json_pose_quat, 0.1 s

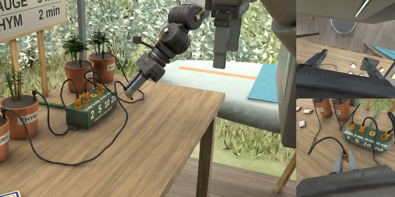R 542 -282 119, 58 35 -73, 52 -85 0, 16. L 243 63 361, 0 0 -100, 12 99 0, 110. Camera 203 788 562, 23 -89 -39, -97 -26 2
{"right": {"position": [0.542, -0.282, 0.119], "rotation": [0.100, -0.897, -0.251, -0.351], "gripper": 0.016}, "left": {"position": [0.243, 0.063, 0.361], "rotation": [0.001, 0.061, 0.998, 0.000], "gripper": 0.110}}

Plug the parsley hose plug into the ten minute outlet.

{"right": {"position": [0.593, -0.309, 0.127], "rotation": [0.086, -0.875, -0.169, -0.446], "gripper": 0.000}, "left": {"position": [0.243, 0.063, 0.360]}}
